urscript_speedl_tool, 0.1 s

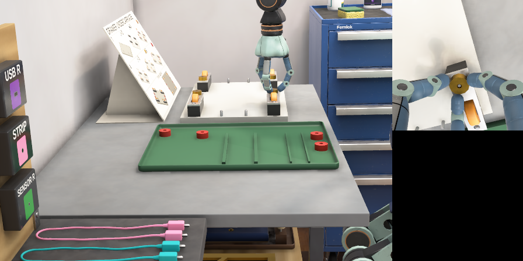R 198 408 1804, 0 100 1, 58 1 -81, 26, tips 0 -21 145, 19 11 146, -17 10 145. Base. Camera 1238, -1 28 96, 100 4 0

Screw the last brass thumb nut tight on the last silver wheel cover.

speedl(in_tool([0.002, 0.001, 0.003, 0.00, 0.00, 0.00]), a=5)
rq_move(199)
set_thumb([0.000, 0.000, 0.000])
set_index([0.000, 0.000, 0.000])
set_middle([0.000, 0.000, 0.000])
set_base([0.000, 0.000, 0.00])
